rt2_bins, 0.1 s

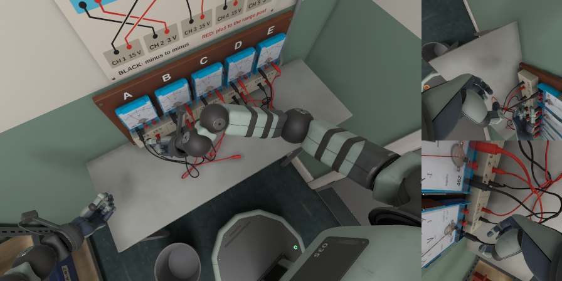R 590 66 148, 74 64 -22, -5 -26 -96, 12, tips 13 22 104, 13 56 106, 6 36 62, -8 34 55. L 537 235 168, 28 -96 -5, -3 -6 100, 11, tips 14 -23 90, 14 -56 92, 5 -36 62, -9 -34 55. Base. Camera 290 88 762, 29 -24 -93, -66 -75 -1

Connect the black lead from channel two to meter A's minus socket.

0 129 129 128 128 128 128 217 128 128 128 128 128 128 128 128 128 128 128 128 128 128 128 128 128 128 220 128 128 128 128 128 128 128 128 128 128 128 128 128 128 128
